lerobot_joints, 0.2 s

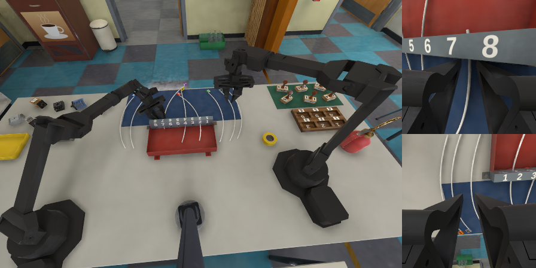R joints 34 6 96 1 77 42, 382 -253 152, 1 2 -100, 16 99 3, 16. L joints 36 55 47 34 83 17, 450 49 20, -36 -42 -83, 14 86 -49, 21. Camera -91 -16 654, 55 -13 -83, -23 -97 0
{"right_j1.pos": 33.5, "right_j2.pos": 6.0, "right_j3.pos": 95.9, "right_j4.pos": 0.9, "right_j5.pos": 76.9, "right_j6.pos": 42.2, "right_grip.pos": 24, "left_j1.pos": 35.9, "left_j2.pos": 54.6, "left_j3.pos": 47.1, "left_j4.pos": 33.7, "left_j5.pos": 83.1, "left_j6.pos": 16.7, "left_grip.pos": 32}

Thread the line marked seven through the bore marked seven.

{"right_j1.pos": 33.5, "right_j2.pos": 6.0, "right_j3.pos": 95.9, "right_j4.pos": 0.9, "right_j5.pos": 76.9, "right_j6.pos": 42.2, "right_grip.pos": 24, "left_j1.pos": 35.9, "left_j2.pos": 54.5, "left_j3.pos": 47.1, "left_j4.pos": 33.6, "left_j5.pos": 83.5, "left_j6.pos": 16.9, "left_grip.pos": 31}
